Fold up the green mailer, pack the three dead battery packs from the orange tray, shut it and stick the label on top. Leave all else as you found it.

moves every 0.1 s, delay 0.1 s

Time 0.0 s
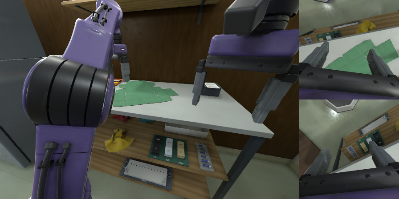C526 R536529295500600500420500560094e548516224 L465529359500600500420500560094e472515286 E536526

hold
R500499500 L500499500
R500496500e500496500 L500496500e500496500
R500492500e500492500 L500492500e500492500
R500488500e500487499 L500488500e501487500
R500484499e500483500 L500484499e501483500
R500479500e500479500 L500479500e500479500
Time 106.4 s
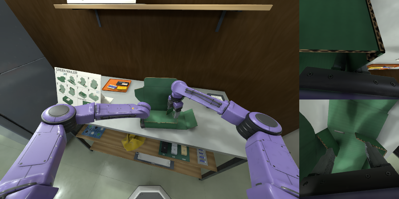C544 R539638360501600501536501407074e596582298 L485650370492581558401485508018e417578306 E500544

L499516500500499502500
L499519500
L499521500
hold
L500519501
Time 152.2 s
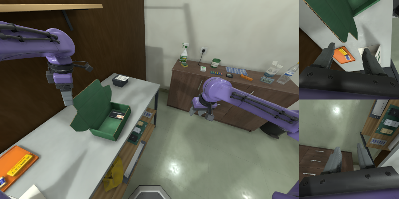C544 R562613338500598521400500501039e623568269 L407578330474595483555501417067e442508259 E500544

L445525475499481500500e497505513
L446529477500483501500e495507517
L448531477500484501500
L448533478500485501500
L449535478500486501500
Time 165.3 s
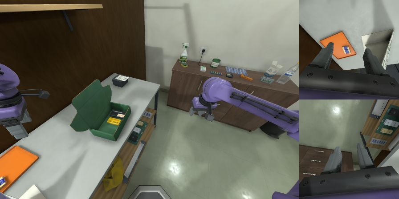C544 R562613338500598521400500501039e623568269 L370594300476595482559500419073e442508260 E500544

L458537466500489501500e479511528
L458537466500489501500e469511524
L457538467500490501500e461511519
L456538467500490501500e456513516
L455538469500490501500e453516514
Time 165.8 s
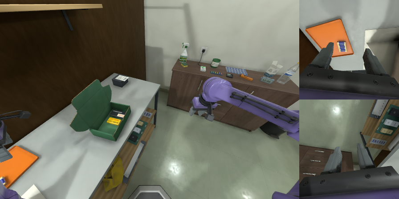C544 R562613338500598521400500501039e623568269 L353609287479595479570500429073e432512269 E500544

L454537470499489501500e451520512
L453536471499489501500e450523510
L454534473500490501500
L457531475500491501500
L464525479500493501500
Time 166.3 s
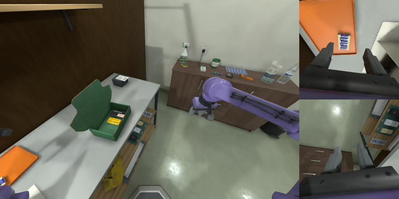C544 R562613338500598521400500501039e623568269 L333626274483595475581499442073e409521274 E500544

L473518484500494501500
L485510491
hold
hold
L500500500
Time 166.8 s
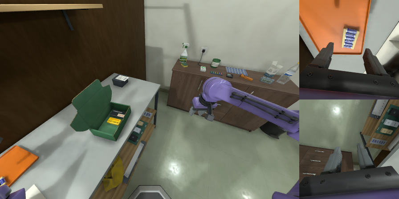C544 R562613338500598521400500501039e623568269 L324632269484595474585500447073e398528274 E500544

hold
L499502499500500501497
L497509496
L494518491500500500496
L490529485
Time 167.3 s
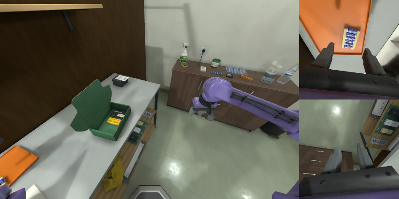C544 R562613338500598521400500501039e623567269 L323634268483595474585501447066e398528274 E500544

L488536482500499500500
L490537485
L494533490
L497526496
L500521499
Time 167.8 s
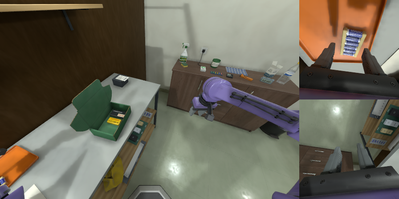C544 R562613338500598521400500501039e624568269 L319649262484595473585500448066e389537274 E500544

L500513500
hold
hold
L500499500500500500474
hold
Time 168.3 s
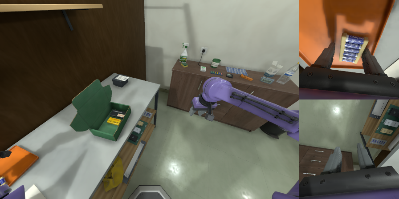C544 R562613338500598521400500501039e623568269 L319653262483595473585500448061e387541275 E500544

hold
L500500500
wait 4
L500488499
L501477501
L507469510500501500500
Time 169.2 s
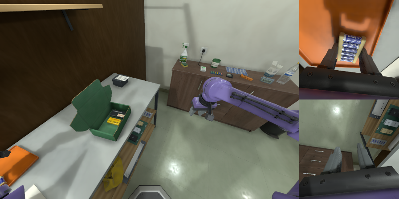C544 R562613338500598521400500501039e624567269 L319650262483595474585500448051e388539274 E500544

L516470519500503500500
L530482528500506500500
L543496531500509500500e530483512
L554505525500511500500e533483511
L559506517500512499500e535482508
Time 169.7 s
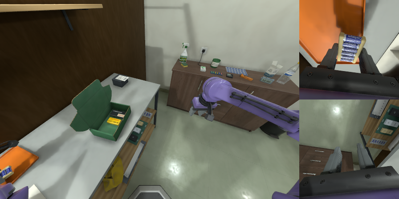C544 R562613338500598521400500501039e623568269 L331643272481595475581501441051e398531277 E500544

L560504510500513499500e536481505
L558501508500512499500e536482503
L555499507500512499500e536484501
L552498508500511499500e536485500
L551497509500510500500e537487498
